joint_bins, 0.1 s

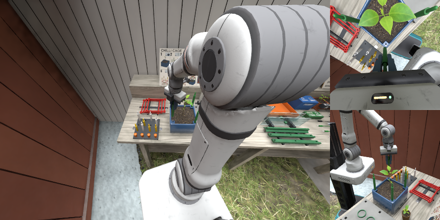R joints 10 -1 127 1 55 52, 407 -59 270, 0 1 -100, -89 -46 0, 14. Torso joints 465. Base. Head -18 48. Camera -2 125 735, 64 -21 -74, -31 -95 0

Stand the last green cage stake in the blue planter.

128 128 128 128 128 128 0 128 128 128 128 128 128
